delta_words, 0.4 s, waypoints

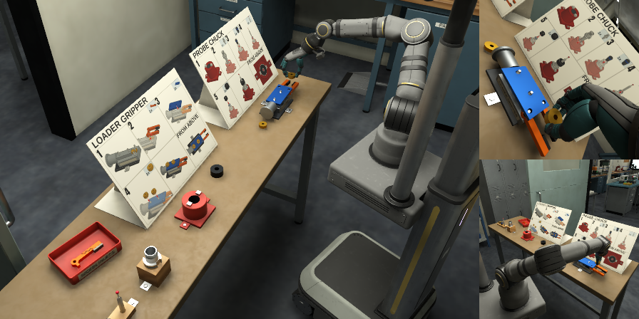R 202 950 1531, 0 100 0, -99 0 17, 23, tips 13 21 104, 18 58 105, 3 56 105. Base. Camera 1048, 0 67 74, 100 -1 0

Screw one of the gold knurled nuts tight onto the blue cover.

R left 41 down 15 near 48 ccw 19 close 15t501510497i500494498m500497499
